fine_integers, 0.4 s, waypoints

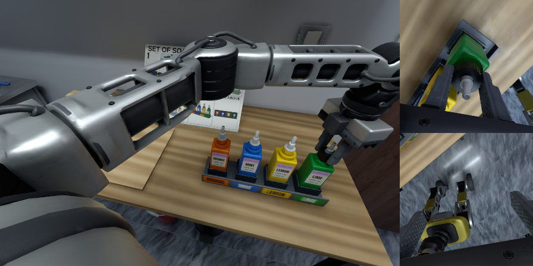R 310 -211 444, 0 0 -100, 0 -100 0, 110. L 513 -27 153, 0 0 -100, -70 -72 0, 34. Base. Head 37 42. Camera 107 50 469, 59 45 -67, 60 -80 0
30962,-21147,44399,-31412,6,-6,11000,51282,-2701,15308,29122,-11781,-10,3377,0,0,0,6455,7346

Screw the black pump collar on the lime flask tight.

30988,-21169,44419,-31413,6,-6,11000,51300,-2718,15324,29344,-11219,-9,4877,-19,0,-1,6430,7327
